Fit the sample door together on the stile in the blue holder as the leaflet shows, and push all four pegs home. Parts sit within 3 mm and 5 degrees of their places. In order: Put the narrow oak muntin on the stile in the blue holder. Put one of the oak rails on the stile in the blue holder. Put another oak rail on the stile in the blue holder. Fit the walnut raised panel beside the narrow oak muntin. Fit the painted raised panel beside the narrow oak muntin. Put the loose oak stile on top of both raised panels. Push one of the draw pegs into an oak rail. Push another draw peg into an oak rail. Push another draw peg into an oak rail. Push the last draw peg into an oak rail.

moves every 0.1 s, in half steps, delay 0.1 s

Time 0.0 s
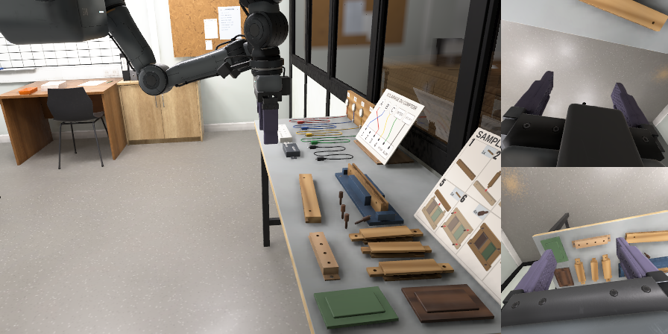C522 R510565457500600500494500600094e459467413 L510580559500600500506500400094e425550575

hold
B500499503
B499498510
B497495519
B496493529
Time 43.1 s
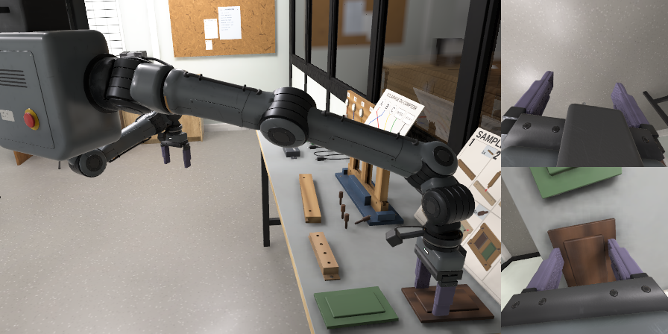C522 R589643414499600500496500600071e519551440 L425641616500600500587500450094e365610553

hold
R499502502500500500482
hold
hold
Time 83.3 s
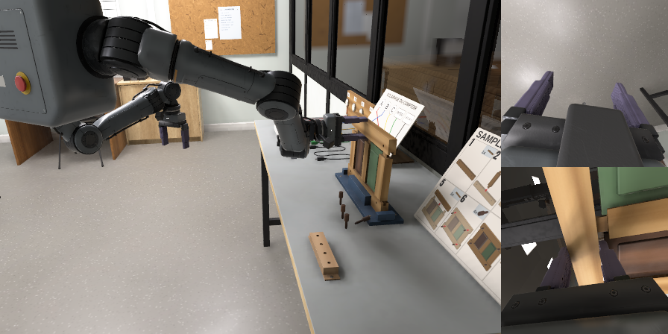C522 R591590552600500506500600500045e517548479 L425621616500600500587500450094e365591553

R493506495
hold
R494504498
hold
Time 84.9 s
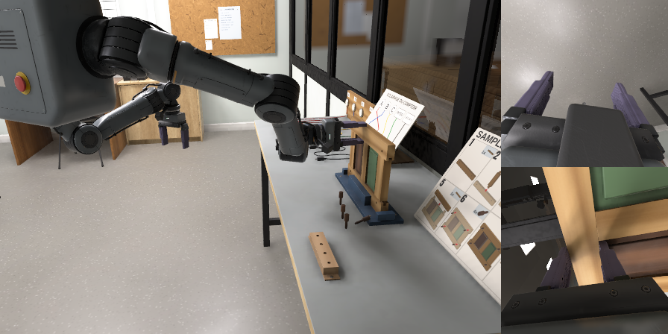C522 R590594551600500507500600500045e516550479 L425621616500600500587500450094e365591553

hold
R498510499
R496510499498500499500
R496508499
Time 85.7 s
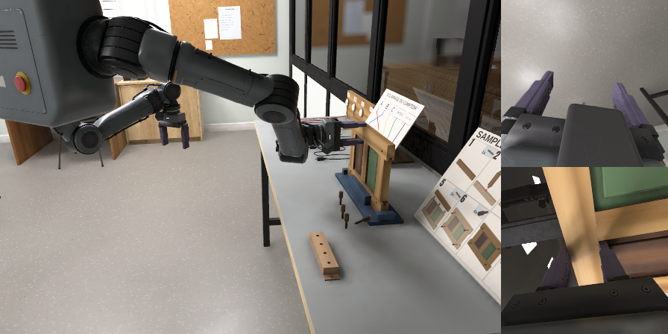C522 R590594551600499507501600500045e516550480 L425621616500600500587500450094e365591553

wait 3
R500500500500500500510
R500500500500500500505
hold
hold
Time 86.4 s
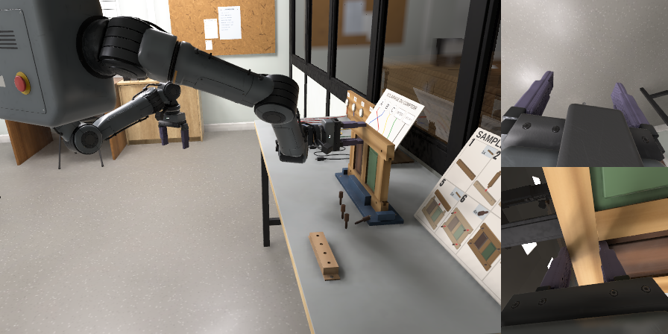C522 R590594551600499506501600500045e516550480 L425621616500600500587500450094e365591553

hold
R500502500
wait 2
R472504496502498505500
R447508488508494512486
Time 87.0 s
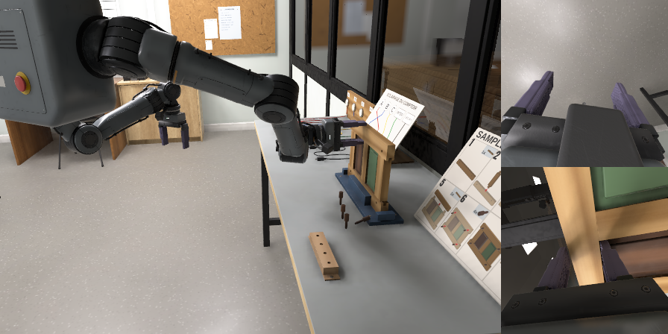C522 R590594551600499507501600500049e516549480 L425621616500600500587500450094e365591553

R442516478517488522500
R450522468526484533478
R461526455531482542500
R471526448534482545500
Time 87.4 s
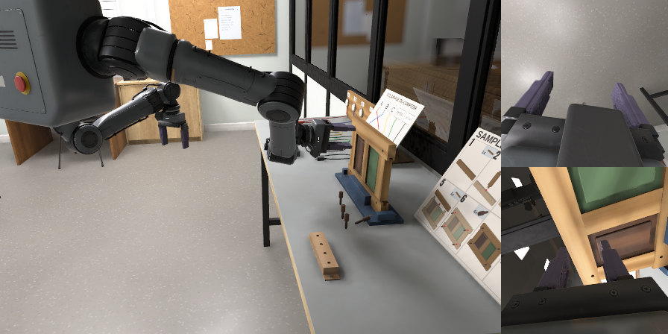C522 R578598546597518517480597515038e519546460 L425621616500600500587500450094e365591553

R475528441533484547500
R478530440531486548500
R480536435529488552500
R481544426527490558500
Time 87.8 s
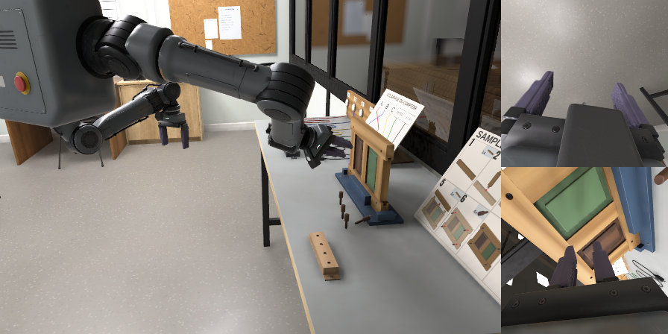C522 R572605533583543535446578532028e517532435 L425621616500600500587500450094e365591553

R482548425526494561500
R481552426523496562500
R484554434521498564500
R486554441516500564500
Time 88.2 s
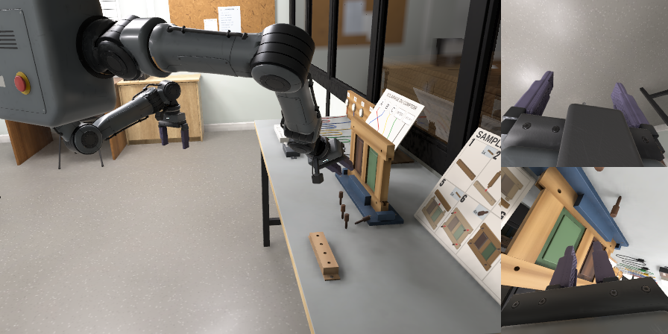C522 R568615517557566549418540541028e515518426 L425621616500600500587500450094e365591553

R489554455513502556500
R492552471509502544500
R493544485505500527500
R497532492
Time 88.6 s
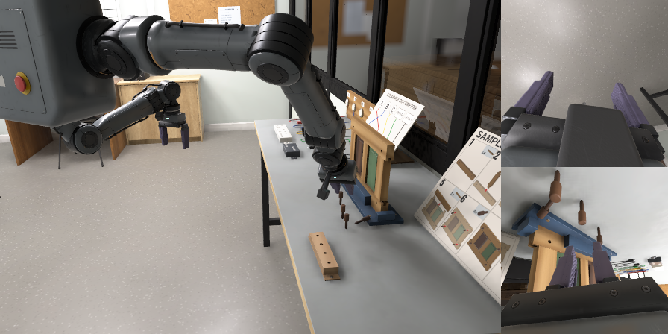C522 R566627509530578555411503545028e515519427 L425621616500600500587500450094e365591553

R500518496501500503500
hold
hold
R499500502
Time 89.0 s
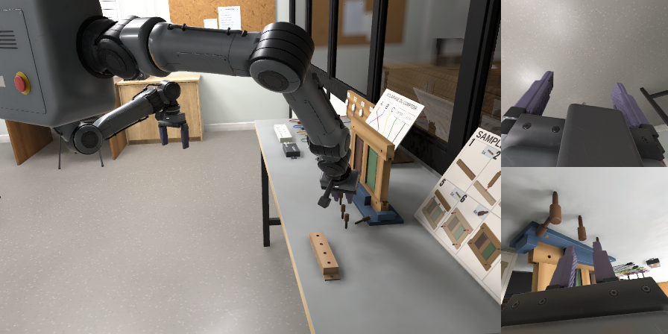C522 R566630508527578556410500544028e515521427 L425621616500600500587500450094e365591553

R501512503498500499500
R501524503
R500526500
R501526498
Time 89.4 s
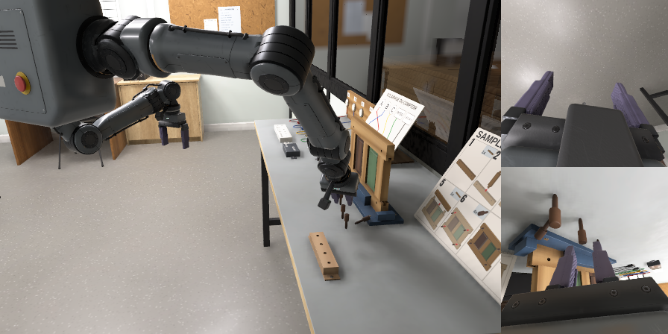C522 R566634508527579555410500544028e515524428 L425621616500600500587500450094e365591553

R500520500
R499512502
R500506500
hold
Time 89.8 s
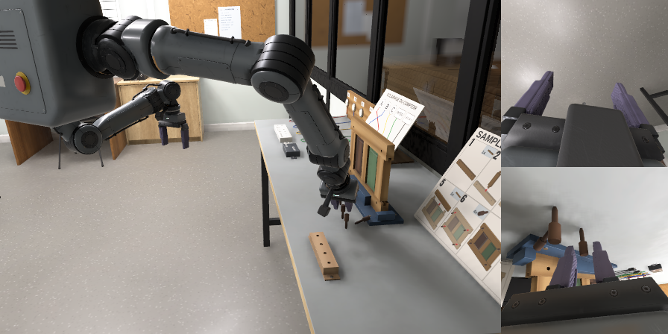C522 R566637509528579555410500544028e516526429 L425621616500600500587500450094e365591553

hold
R500500500500500500472
hold
hold
hold
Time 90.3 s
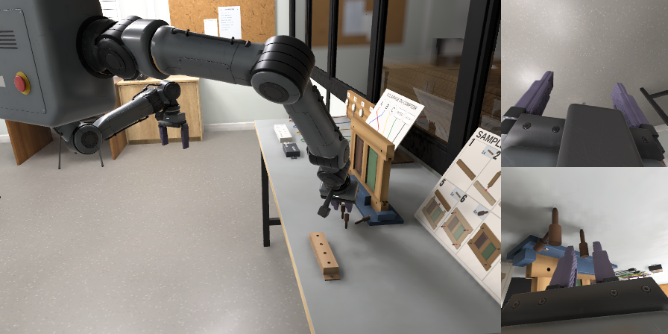C522 R566637508528579555410500544023e516526429 L425621616500600500587500450094e365591553

hold
hold
hold
hold
R501470503501500498500
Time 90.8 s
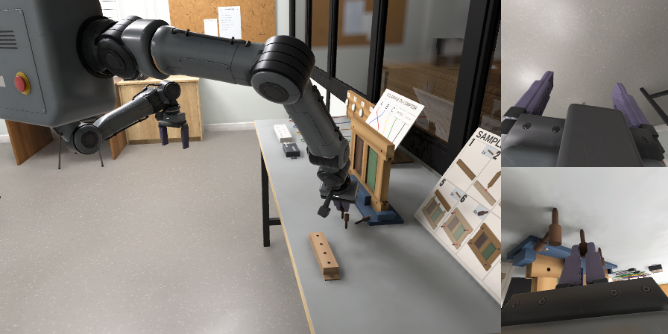C522 R566637508528579555410500544011e516526429 L425621616500600500587500450094e365591553

R501440509500498494500
R503428520503494480500
R500432539508488467500
R497438563512484453500
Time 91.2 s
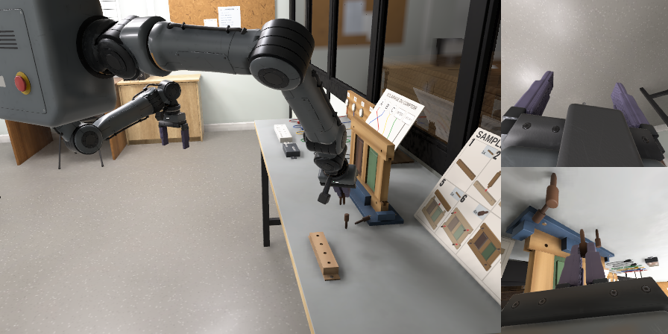C522 R566623513536573559409513540011e515518426 L425621616500600500587500450094e365591553

R498440585512484440500
R496444599512486436500
R495448607510490435500
R498452613507494436500e510586553
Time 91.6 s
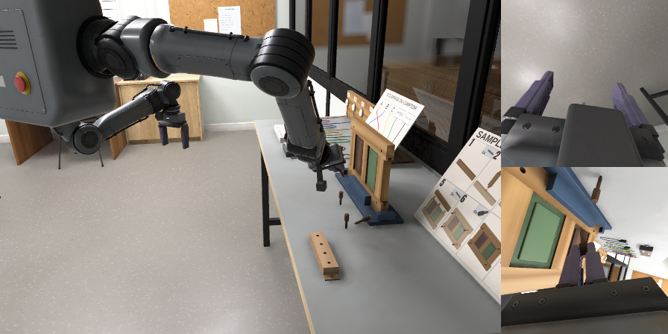C522 R566612531555549568417546533011e515523428 L425621616500600500587500450094e365591553

R501456614505496436500e506596569
R505456615502500434500e499602585
R508462608500504434500e490606599
R514464597500508432500e479602610
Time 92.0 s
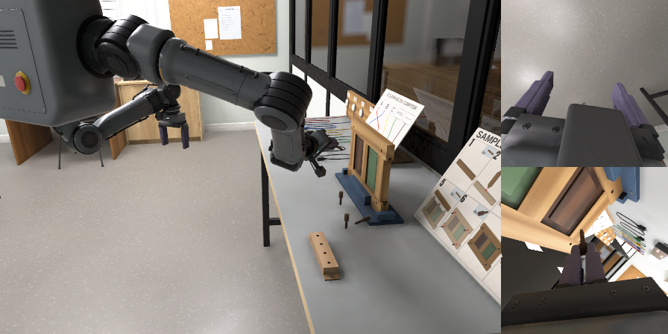C522 R567601559571513569453582533011e516549448 L425621616500600500587500450094e365591553

R522470583500512434500e470592617
R530476563499514446500e466568605 L500500500
R535484543500512460500e469546587
R532492523500506477500e479526554
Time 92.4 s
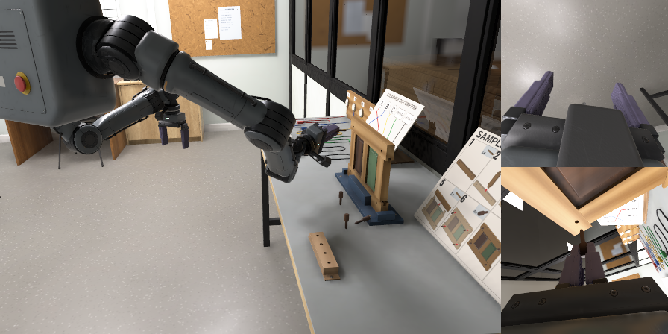C522 R573595573576482563493594534011e510564470 L425621616500600500587500450094e365591553

R522498509499502491500
R515500501
hold
hold
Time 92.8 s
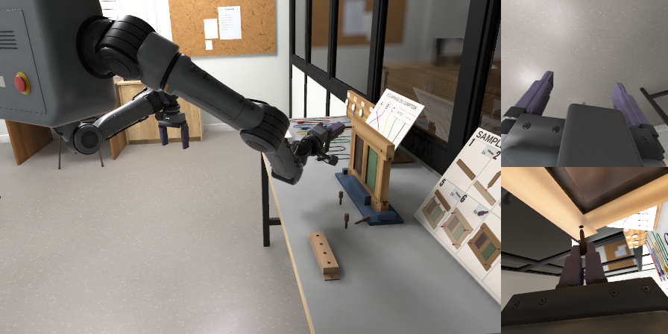C522 R577595574576480562497594534011e508566474 L425621616500600500587500450094e365591553

R498500499
hold
hold
R504500500
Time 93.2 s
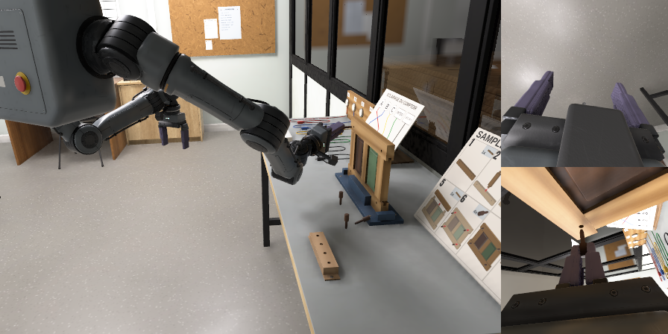C522 R577595574576480562497594534011e509565473 L425621616500600500587500450094e365591553

R509500499
R511500500
R512500502
R512500502
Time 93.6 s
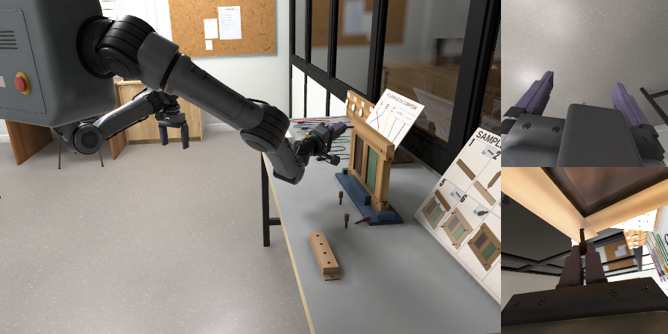C522 R579595574576480562497594534011e508565474 L425621616500600500587500450094e365591553

R511500500
R511500500
R511500500
R510500502
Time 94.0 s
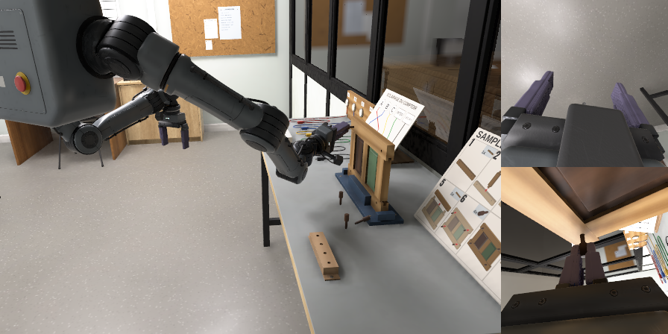C522 R581595574576480562497594534011e508565475 L425621616500600500587500450094e365591553

R511500500
R511500500
R511500500
R510500502
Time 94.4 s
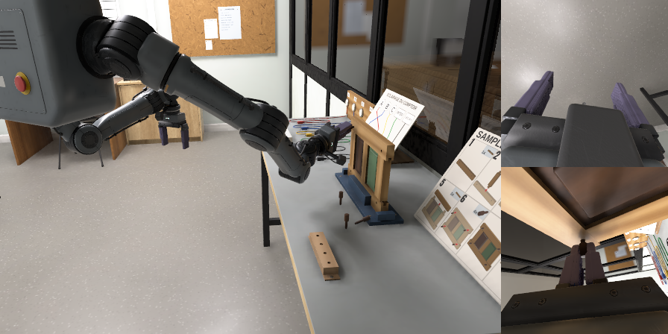C522 R584595574576480562497594534011e508566476 L425621616500600500587500450094e365591553

R508500501
R504500500
hold
hold
R500500500500500500513
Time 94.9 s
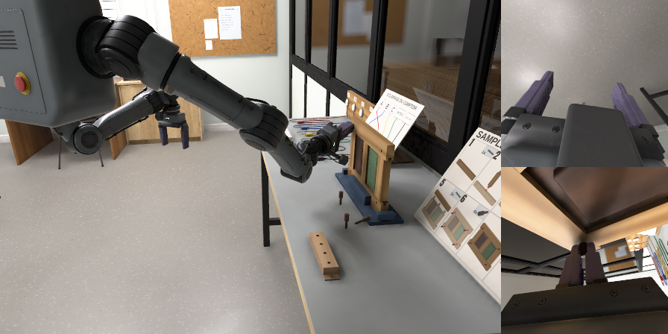C522 R585595574576480562497594534011e508566476 L425621616500600500587500450094e365591553

hold
hold
hold
hold
hold
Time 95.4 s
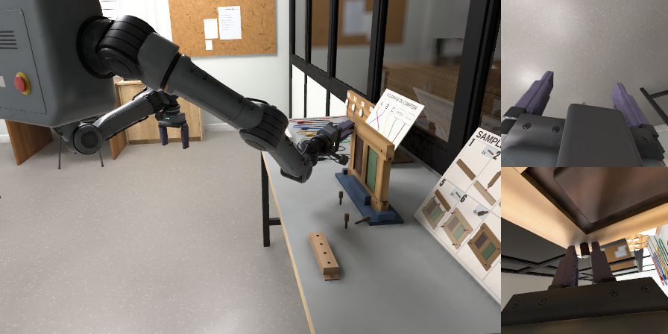C522 R585595574576480562497594534024e508566476 L425621616500600500587500450094e365591553

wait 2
R474498496499498504500
R448498491496496509503
R446504479493490523500
R455512472489484539504
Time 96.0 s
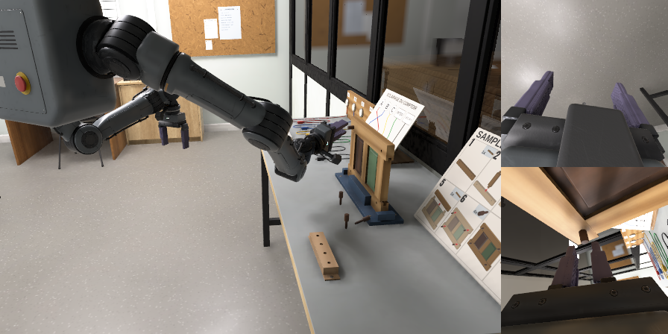C522 R576596572575489566487594531024e512561467 L425621616500600500587500450094e365591553

R468518460485482550500
R479528449482480557500
R485536439481482561500
R490540432480484563500
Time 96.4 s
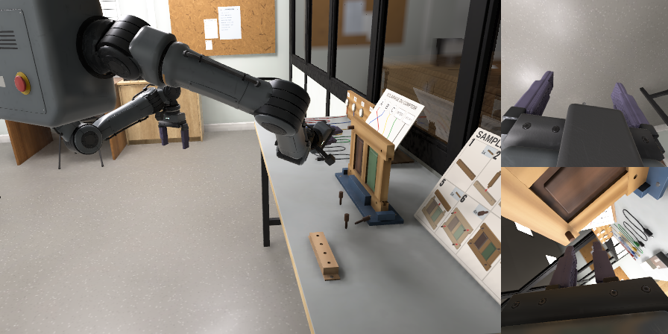C522 R570601562562526574446583516028e518543446 L425621616500600500587500450094e365591553

R494546425478488564500
R498548422473492565500
R501550423471494564500
R503554424469498563500
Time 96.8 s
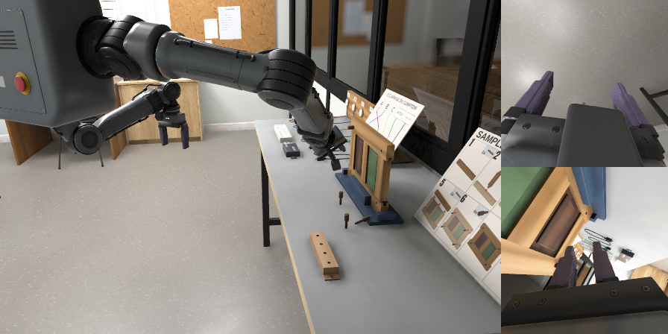C522 R569610548540559571417555501028e518532438 L425621616500600500587500450094e365591553

R500556432468500561500
R499556442467502558500
R499556457471502549500e514524565
R498552471478502535500e510526564
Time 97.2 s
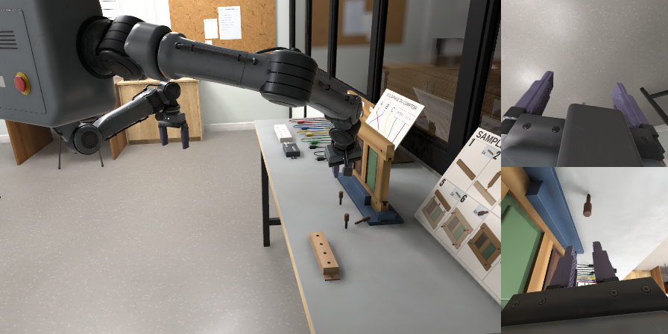C522 R569624533505585552401510493028e520533445 L425621616500600500587500450094e365591553

R499538487487502518500e504522545
R497528492493502508500
R500512496497500503500
hold
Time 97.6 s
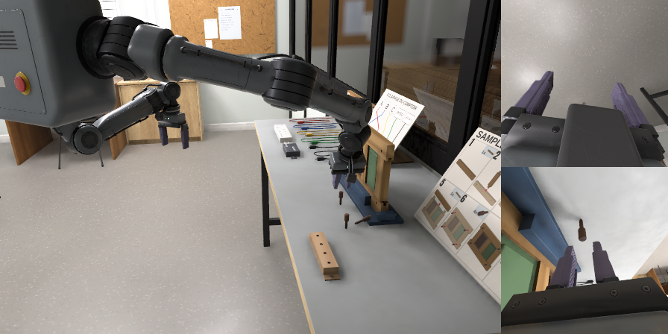C522 R568631530497588546400500494028e521537451 L425621616500600500587500450094e365591553

hold
hold
R499514502
R501526503
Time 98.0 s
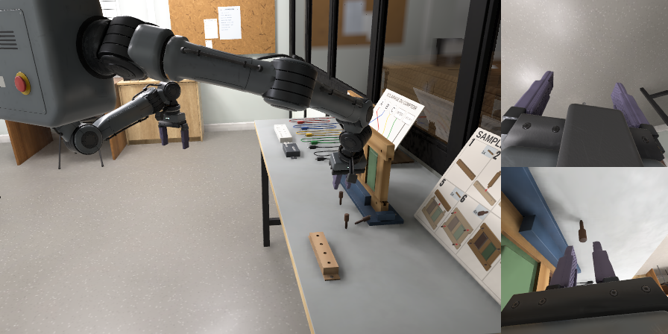C522 R569631531497589546400500493028e521537452 L425621616500600500587500450094e365591553

R499530502
R500526500
R501520498
R500514500
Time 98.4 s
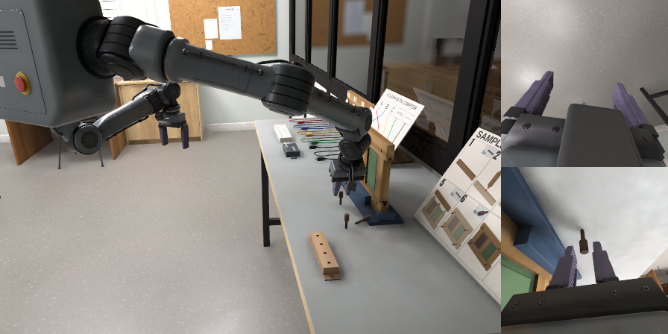C522 R569637531497589546400500493028e520540455 L425621616500600500587500450094e365591553

hold
hold
R500500500500502500472
hold
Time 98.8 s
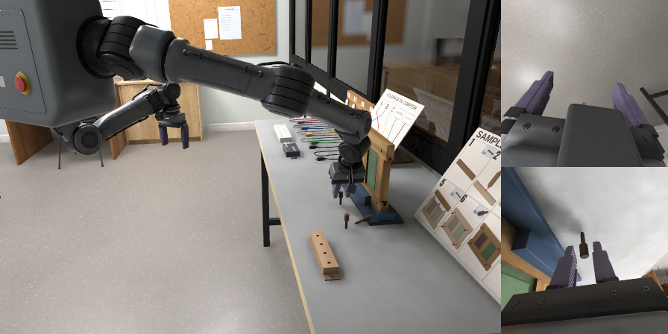C522 R569638531497589546400500494028e520541455 L425621616500600500587500450094e365591553

hold
hold
hold
hold
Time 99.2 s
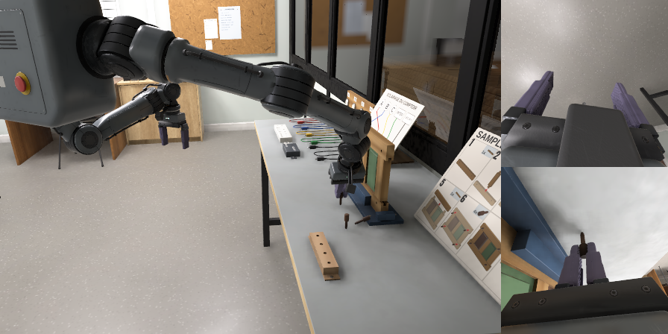C522 R569638531497589546400500494012e520541455 L425621616500600500587500450094e365591553

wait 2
R502472501501498498500
R500446504501496492500
R500446511501490481500
R498460521501484468500
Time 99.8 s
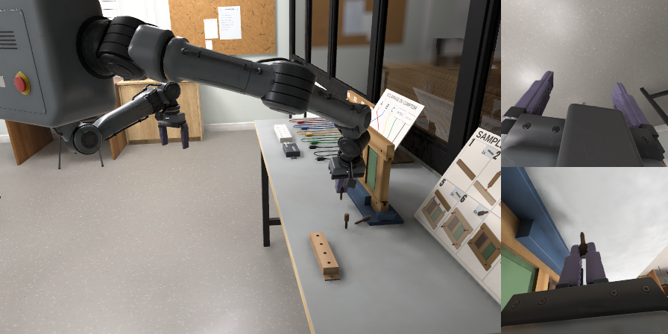C522 R569631531501588547400505492012e520536450 L425621616500600500587500450094e365591553

R498478533500478455500
R496492544497474445500
R495502552494474442500
R495510558491474441500
